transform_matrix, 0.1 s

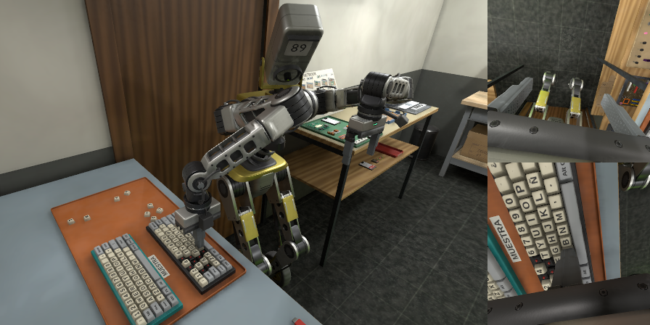R 281 -460 47, 0 0 -100, -12 99 0, 0. L 398 14 243, 0 0 -100, 0 -100 0, 110. Base. Camera 822 -720 619, -71 52 -47, 57 82 4
right matrix: -0.993 -0.121 0.003 0.281 -0.121 0.993 -0.002 -0.460 -0.003 -0.003 -1.000 0.047; gripper: 0.000
left matrix: 1.000 0.002 0.000 0.398 0.002 -1.000 -0.001 0.014 0.000 0.001 -1.000 0.243; gripper: 0.110
base: 0.000 0.000 0.000

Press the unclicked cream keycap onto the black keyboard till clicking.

right matrix: -0.993 -0.122 0.003 0.281 -0.122 0.993 -0.002 -0.460 -0.003 -0.003 -1.000 0.039
left matrix: 1.000 0.002 0.000 0.399 0.002 -1.000 -0.001 0.013 0.000 0.001 -1.000 0.243
